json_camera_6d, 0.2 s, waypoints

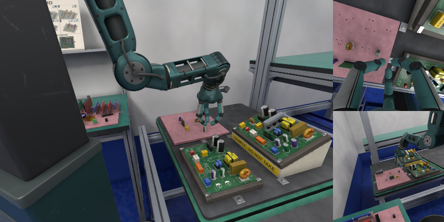R 173 43 645, 6 92 38, -2 38 -92, 17, tips 0 -17 152, 14 8 152, -15 9 152. Base. Camera 334, -6 -91 -40
{"arm": {"position": [0.173, 0.043, 0.645], "rotation": [0.998, -0.051, -0.043, -0.020, 0.384, -0.923], "gripper": 0.017, "thumb": [0.000, -0.017, 0.152], "index": [0.014, 0.008, 0.152], "middle": [-0.015, 0.009, 0.152]}, "base": [0.000, 0.000, 0.000]}

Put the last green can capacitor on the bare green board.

{"arm": {"position": [0.170, 0.050, 0.685], "rotation": [0.996, -0.033, -0.082, -0.062, 0.404, -0.913], "gripper": 0.015, "thumb": [0.000, -0.018, 0.152], "index": [0.015, 0.008, 0.152], "middle": [-0.015, 0.008, 0.152]}, "base": [0.000, 0.000, 0.000]}
